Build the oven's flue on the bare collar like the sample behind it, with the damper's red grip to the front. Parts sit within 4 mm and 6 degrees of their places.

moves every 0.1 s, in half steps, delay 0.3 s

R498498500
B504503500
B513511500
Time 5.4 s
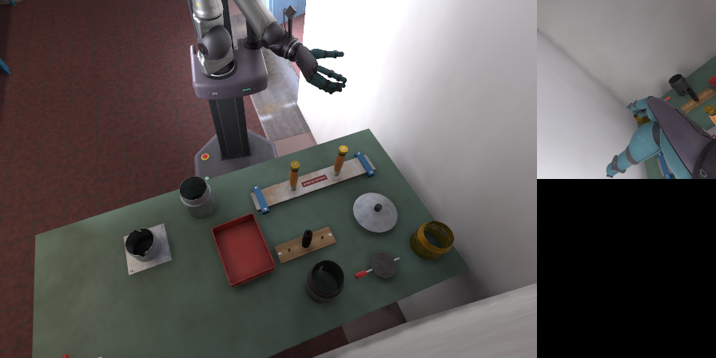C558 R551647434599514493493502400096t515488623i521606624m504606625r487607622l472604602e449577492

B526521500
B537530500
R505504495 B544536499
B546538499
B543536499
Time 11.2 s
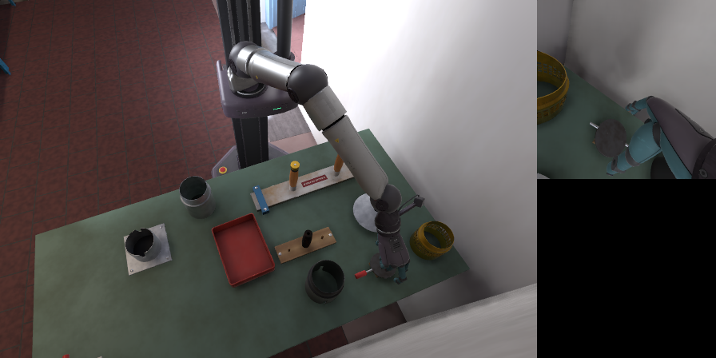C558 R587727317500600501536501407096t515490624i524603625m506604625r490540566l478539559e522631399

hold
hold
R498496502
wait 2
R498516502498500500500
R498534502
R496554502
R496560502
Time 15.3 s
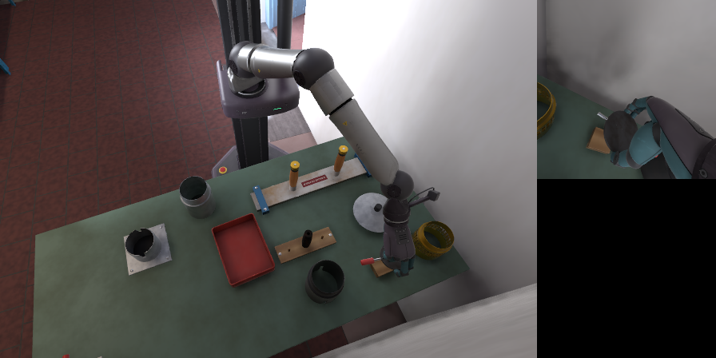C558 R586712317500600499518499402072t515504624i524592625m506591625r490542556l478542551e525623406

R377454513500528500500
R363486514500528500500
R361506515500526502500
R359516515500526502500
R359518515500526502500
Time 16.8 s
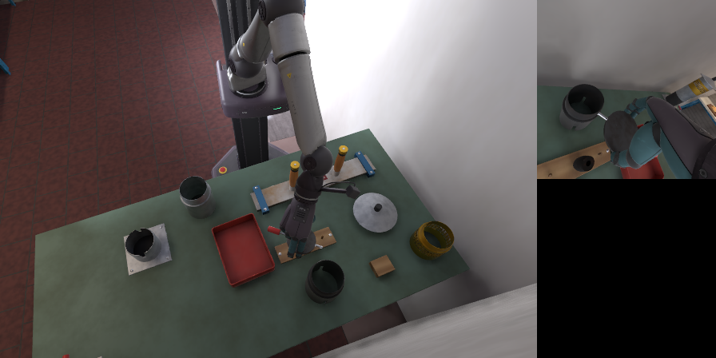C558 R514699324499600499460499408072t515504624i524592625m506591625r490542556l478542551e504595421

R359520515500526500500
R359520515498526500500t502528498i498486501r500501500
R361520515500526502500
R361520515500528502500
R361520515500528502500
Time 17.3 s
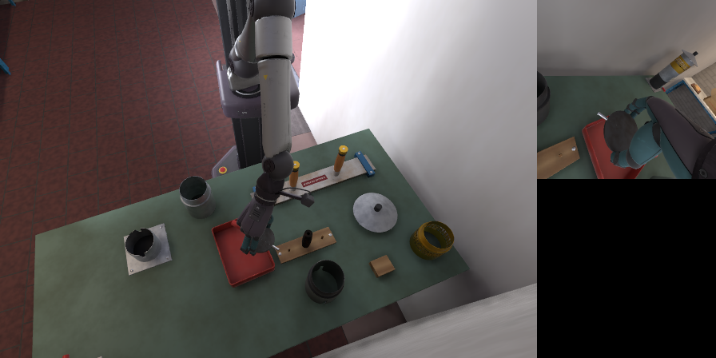C558 R488703326499600499445498416072t515504624i524592625m506591625r490542556l478542551e500594420

R361520515498528500500
R361520515498526500500
R361520515500526500500e448518467
R361518515500526500500e444520467
R361518515500526502500e440522466
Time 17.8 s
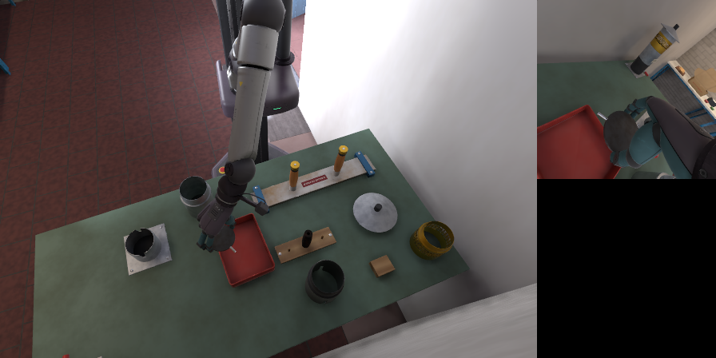C558 R460708329498600498430497428072t516504625i523592626m506591625r490543556l478542551e495596415

R361520517500526502500e440526466
R363520516498526502500e438528466
R363522516498526500500e436532466
R371524515498526500500e438536466
R383530514500524500500
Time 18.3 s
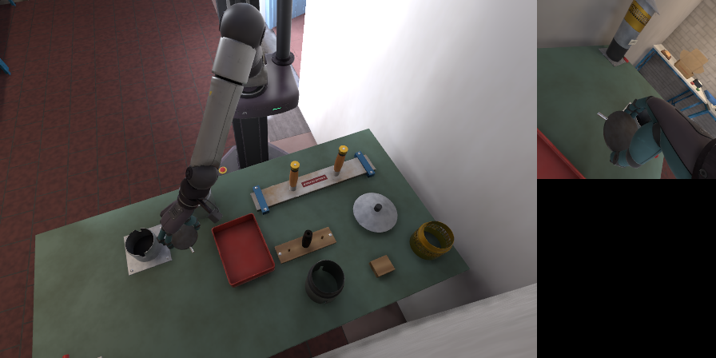C558 R432712332498600499418497442072t516504625i523592626m506591625r490543556l478542551e483600408

R406534511500520502500
R429536507500516502500t500528497
R455530507500512502500
R475518505
hold
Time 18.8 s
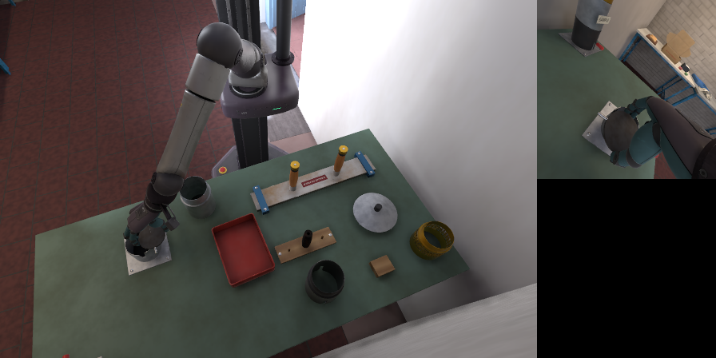C558 R405719334498600499409497458072t516504625i523592626m506591625r490543556l478542551e470609400

hold
hold
hold
hold
R502496502
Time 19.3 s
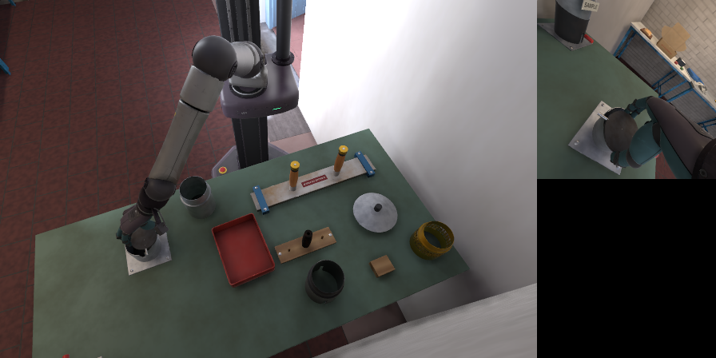C558 R400722335497600499407497462072t515504625i523592626m506591625r490543556l478542551e469611398

R504496502
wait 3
R502506504502502498500
R503514506506502499500
R503522508
R501524508506502501500
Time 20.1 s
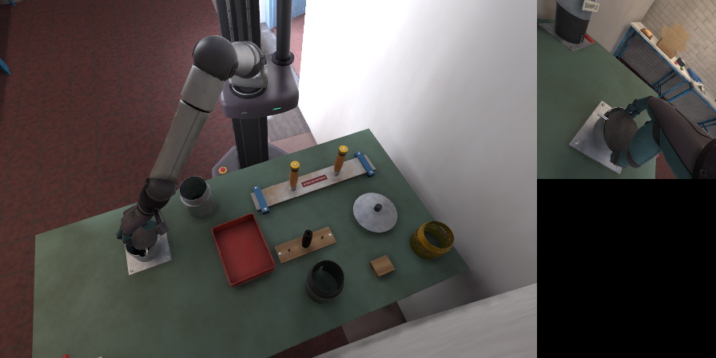C558 R401722335497600499407497462072t515504625i523592626m506591625r490543556l478542551e469611398

R501522506
R502518504t500521499i500490501m501490500
Rt500507500i500497500m500496500
Rt500499500i500501500m500501500
Rt500497500i499503500m500503500
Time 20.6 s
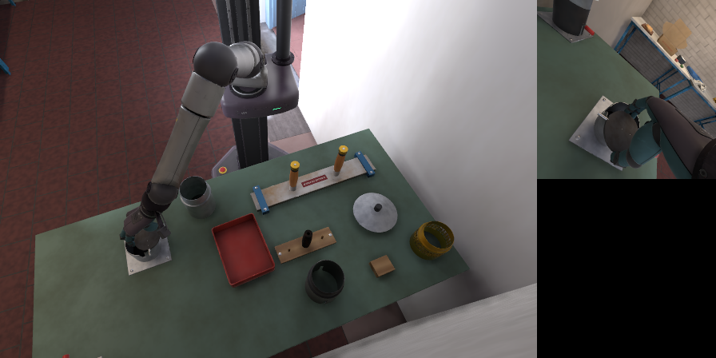C558 R401727336497600503407498464072t515504625i523592626m506591625r490543556l478542551e469614397

R500502502t500495500i499505500m500505500
Rt500491500i500506500m500507500r500498503l500498504
Rt500493500i500503500m500504500r500499503l500499503
Ri501500500r500498507l501498506
Rr500500504l501500503
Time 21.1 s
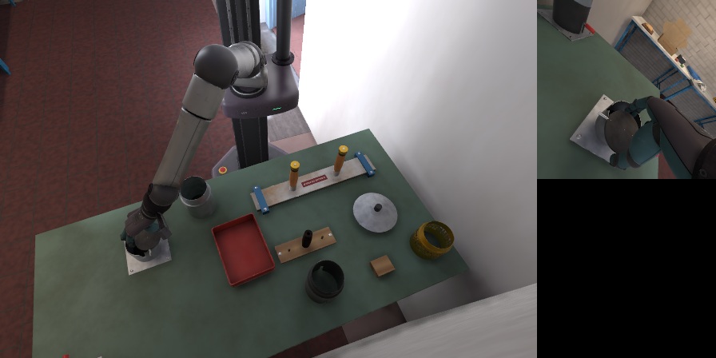C558 R401728336497600503407498464085t515498625i523599626m506597626r490543557l478541551e469615396

Rt500501500r500500504l500500503
Rr500500502l500500502
Rr500500502
hold
Rr500500501l501500501
Rr500499501
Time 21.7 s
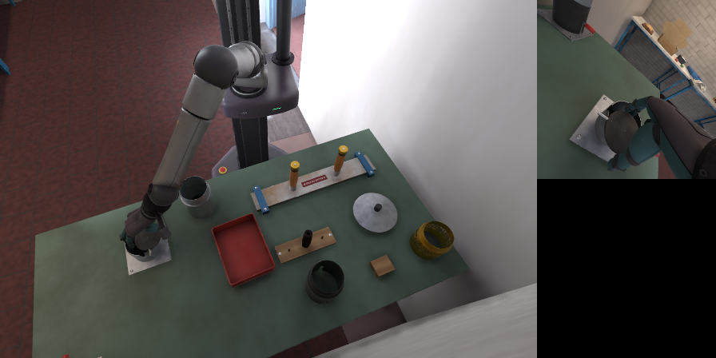C558 R401728336497600503407498464089t515495624i524599626m506599626r490541564l478540558e469615396

R500490502
R500476502r500499501l500499501
R497466510
R491468525
R485478540t500512500i500489500m500489500
R480488552500500498500
R477494558t500511500i500490500m500489500
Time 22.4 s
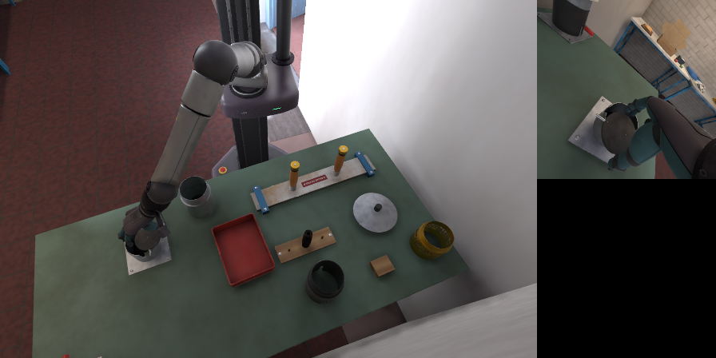C558 R401724337497600503407498464089t515495624i524599626m506599626r490540566l478539560e469612398

R475496559t500510500i500490500m500488500
R477502558t500511500i500489500m500488500
R477510554500502498500t500510500i500489500m500488500
R483522544t500509500i500488500m500488500
R488528531t500509500i500494500m500494500
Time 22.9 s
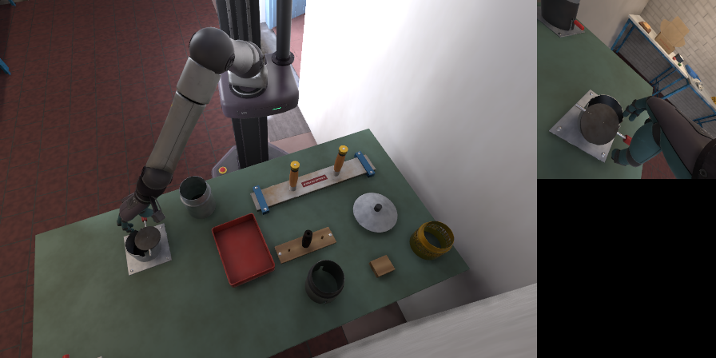C558 R397723347498600503407499464058t515510625i524583626m506583626r490540566l478539560e467608401

R494526515t500503500i500494500m500495500
R499516508t500504500
Rt500503499i499496499m500496499
Rt501511497i499493498m500494498r500501498l501501498
Rt500505500i500494500m500495500r500501500l501500500
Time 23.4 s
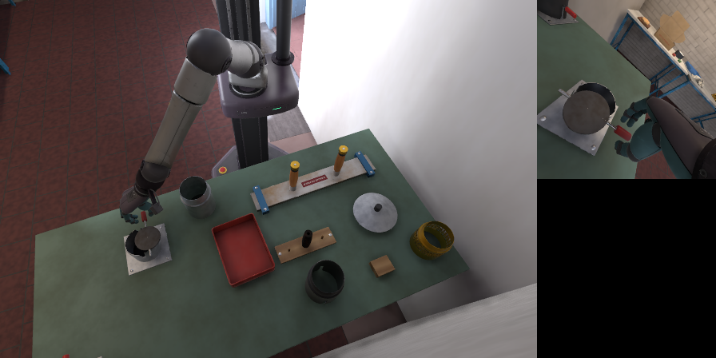C558 R394727354499600503407500464033t515522625i524570626m506570626r490540566l478539560e466609401

Ri500497501m500496501
Rt499500501i500498501m500497501r500500501l500500501
Rt500503500i500495500m500495500
Rt500505500i500494500m500494500
Ri500494500m500495500
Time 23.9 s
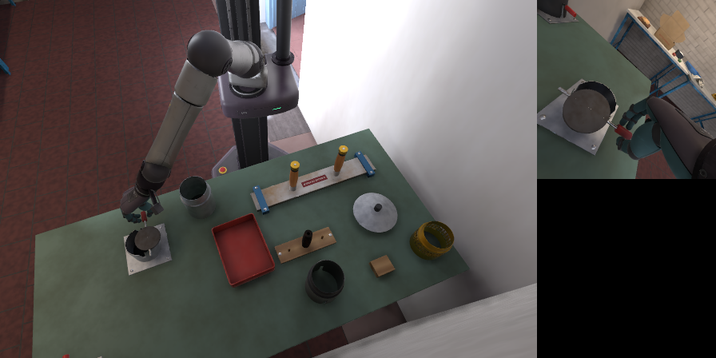C558 R394728354499600503407500464019t515529624i523563626m506563626r490541566l479539560e466610400

Rt500501500i500497500m500499500
Rt501512496i499494497m500495497r500500499l500500499
Rt502524491i498489495m500490494r500500497l500500497
Rt503531486i497485493m499486492l501500497
Rr500500497
Ri497485494m499486493r500500497l501501498
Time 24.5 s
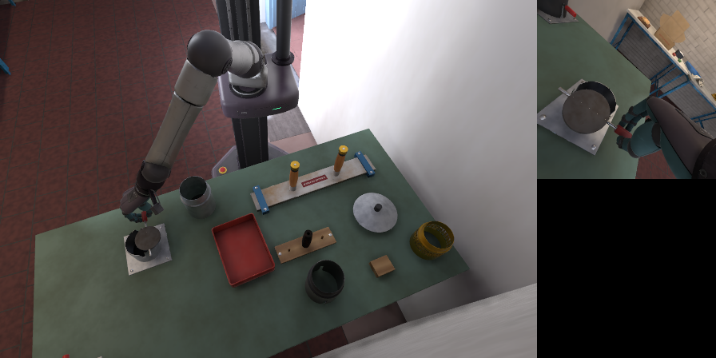C558 R394728354499600503407500464011t515532624i524558625m506558625r490541565l478539558e466610400

Rl501501498
Rt504529488r500500497l500500498
Rr500500497l500500498
hold
R500498502r500501497l500501498
R491498505500498500500
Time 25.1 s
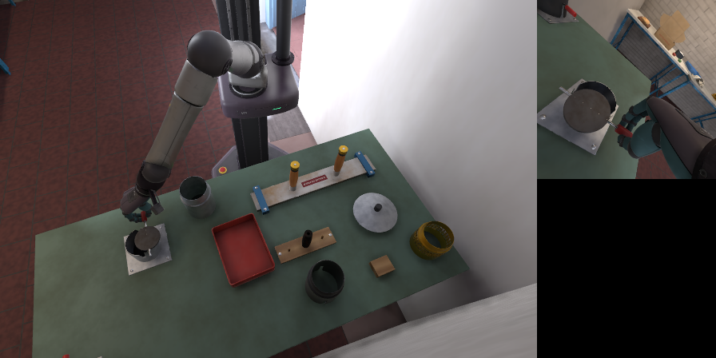C558 R394728354499600503407500464009t515534624i523558625m505558625r490541561l479540555e466610400

R481500510
R472500511r499501499l500501499
R469500508498502500500
R467500504
R470498498498504500500r500501499
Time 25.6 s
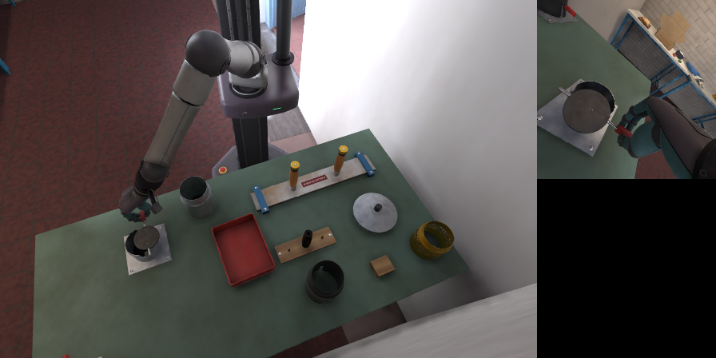C558 R392728355499600503407500464009t515533624i523558625m506558625r490541557l479541552e465610401

R478498497500504500500
hold
hold
hold
hold
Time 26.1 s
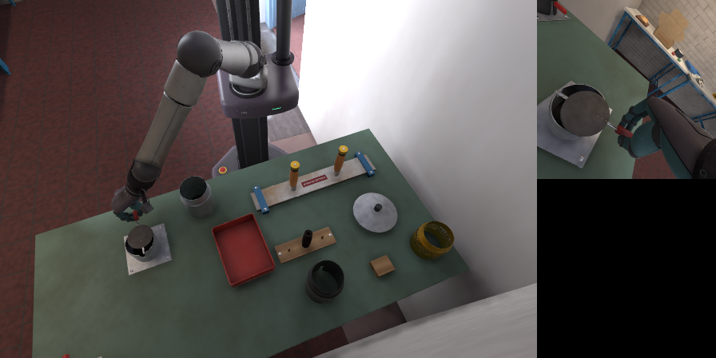C558 R386728355499600503406500465009t514533624i523557625m506558625r490543556l478542551e459611401

R503496494508502503500
R503494488515504506500e505508491
R506492483521504509500e510514487
R506494481521502509500e510516485
R506504487515500506500
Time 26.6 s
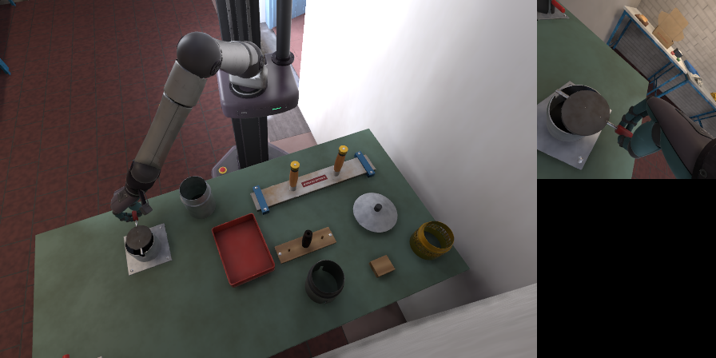C558 R386728354498600505406500466009t514533624i523557625m506558625r490543556l478542551e460611401

R505514491506500503500
R502524496494500497500
R500526502485500494500
R499528506481500492500
R499524508479500491500
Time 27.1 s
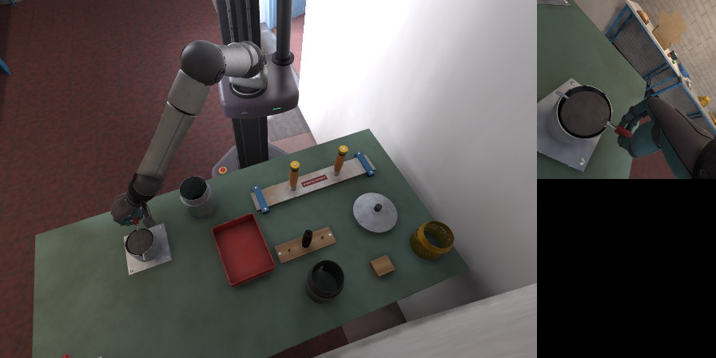C558 R387729351494599515406500467010t515533624i523557625m506558625r490543556l478542551e461614398

hold
hold
R500500502t505530487
hold
hold
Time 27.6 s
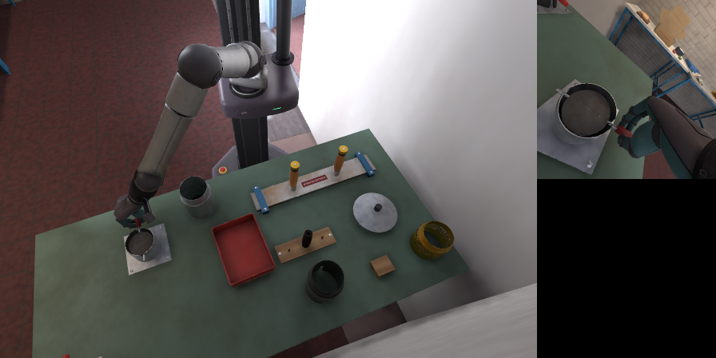C558 R387734351499600504406500467010t515533624i523557625m506558625r490543556l478542551e459616397

hold
R502500502498500504500
R502500502497500506500
R503500504
R505500505
R505500505
R507500505
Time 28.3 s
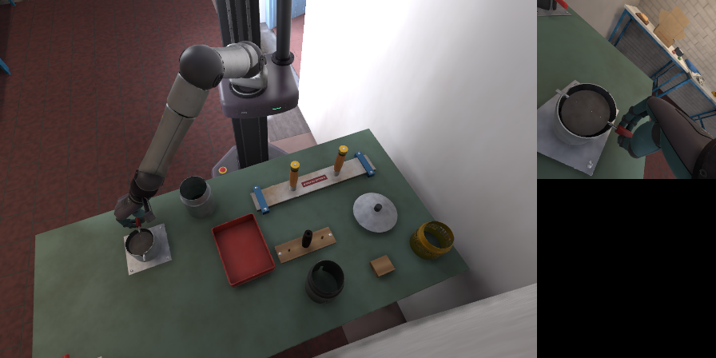C558 R387734351497600502406498467009t515533624i523557625m506558625r490543556l478542551e462617396

hold
R504502502t503523491i498489496m500490496
Rt501508498i499496499m500496499
Rt500498500i500501500m500501500
Rt500496500i500502499m499502499
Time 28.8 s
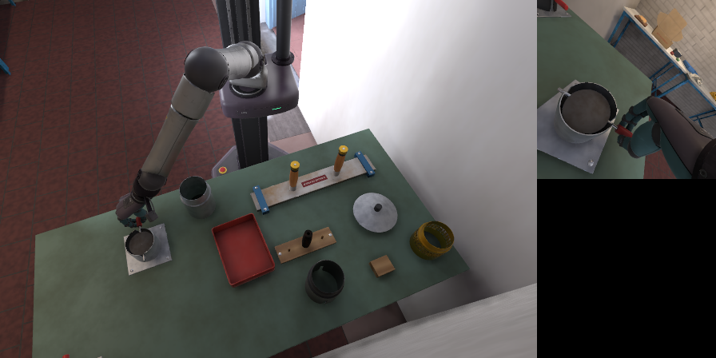C558 R388734352497600502406498467009t515533624i523558625m506558625r490543556l478542551e463617396

Rt500494500i500504499m500504499
Rt500489500i500512499m500511499r500500503l500499502
Rt500493500i500512500m501511500r500499504l501498506
Ri500507500m501507500r500498507l500499504
Ri500501501m500501501r500499504
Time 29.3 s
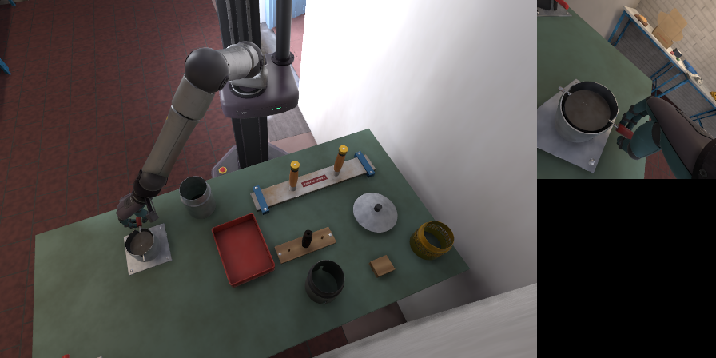C558 R388734352497600502406498467018t515529624i523562625m505562625r490543556l478542551e463617395

Rr500501503l500500502
Rm500499500r500500502
Rr500500502
Rl500500502
Rr500500501
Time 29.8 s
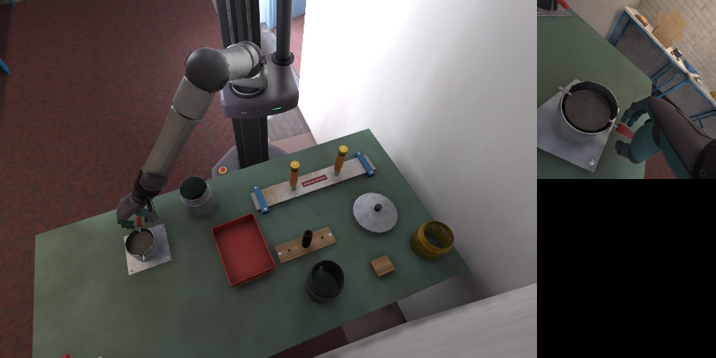C558 R388734352497600502406498467033t515523624i523571626m506570626r490542563l478540557e463617396

Rr500499501l501500501
R500498502500500496500
R498498502503500490500r500499501l501499501
R496496502506500485500
R496494500506500483500
R498492500506500485500
hold
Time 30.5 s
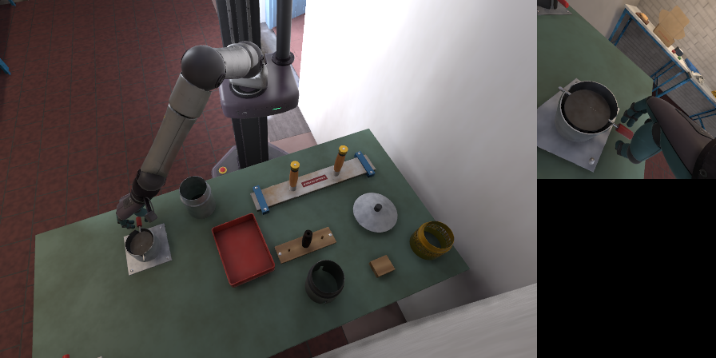C558 R388734352500600503406501467032t515523624i523570626m506570625r490540566l479539560e461616397

hold
hold
Rt500504500i500494499m500496500
hold
Ri500494500m500496501
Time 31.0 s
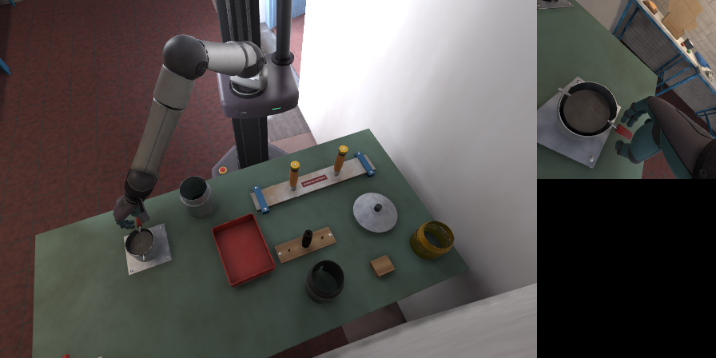C558 R388733352508600506406509467032t515523624i523570626m506570625r490540566l479539560e451613402

Rt500503500i500496500m500495500
Ri500496500m500495500
Rt500503501i500495500m500494500
Rt500503500m500495500
Rt500504500m500495500
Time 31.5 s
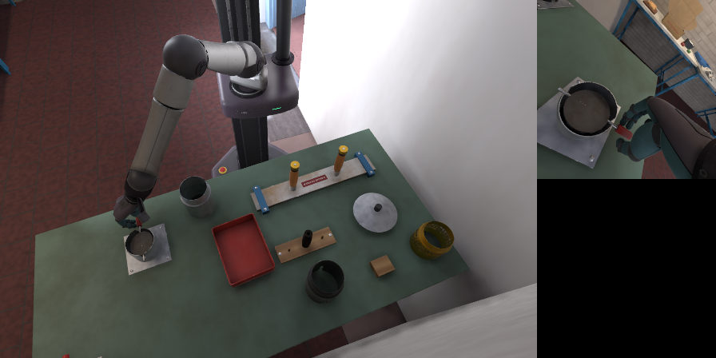C558 R388733352508600506406509467020t515528624i523562625m506563625r490540566l479539560e451613402

Rt500505500i500501500m500500499
hold
Rt500504499i500496499m500496498
Rt501514495i499490497m499489496r500501498l500500498
Rt503525490i498485495m499484494r500500497
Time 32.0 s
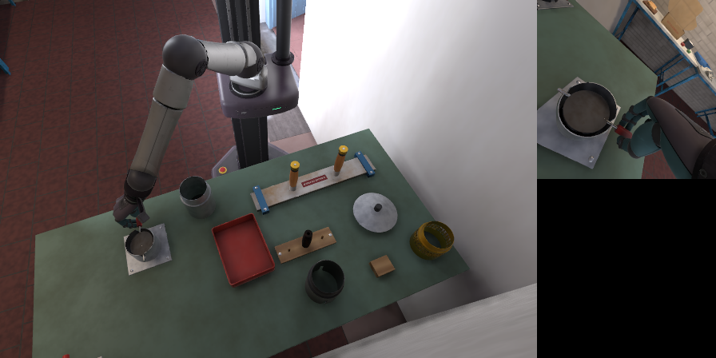C558 R388733352508600506406509467014t515532625i524561626m506561626r490540566l479539560e451613402

Rt503528488i497484494m499483492l501500497
Rt503528487m499483492r500500497l501501497
Rr500500497
Rr500500497l501500498
Rr500500497l500500498
